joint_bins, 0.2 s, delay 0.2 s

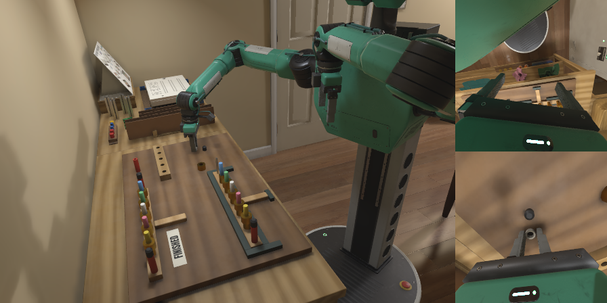R joints 60 93 -76 111 -95 73 -118, 419 -556 36, 1 0 -100, 68 73 1, 25. L joints 113 8 -76 129 119 -88 82, 247 -38 294, -1 0 -100, 67 74 -1, 110. Torso joints 623. Base. Camera 1006 484 678, -51 -70 -50, -78 62 -8

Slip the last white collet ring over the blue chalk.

131 128 132 132 129 134 130 37 128 128 128 128 128 128 128 255 128 128 128 128
